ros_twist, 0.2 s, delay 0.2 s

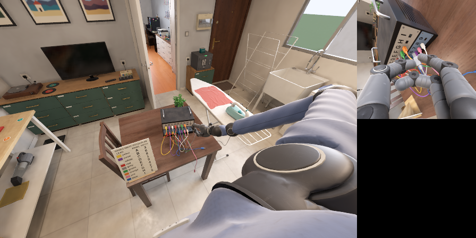R 653 -550 924, 77 12 -63, -59 -26 -77, 0, tips 0 -13 168, 15 12 177, -15 -25 119. Base. Camera 123 -55 1737, 61 -39 -69, -54 -84 0

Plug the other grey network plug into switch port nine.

twist: {linear: {x: 0.052, y: -0.032, z: -0.153}, angular: {x: 0.49, y: -0.19, z: 0.02}}
gripper: {position: 0.000}
thumb: {thumb_x: 0.000, thumb_y: 0.000, thumb_z: 0.000}
index: {index_x: 0.000, index_y: 0.000, index_z: 0.000}
middle: {middle_x: 0.000, middle_y: 0.000, middle_z: 0.000}
cmd_vel: {linear: {x: 0.000, y: 0.000}, angular: {z: 0.00}}
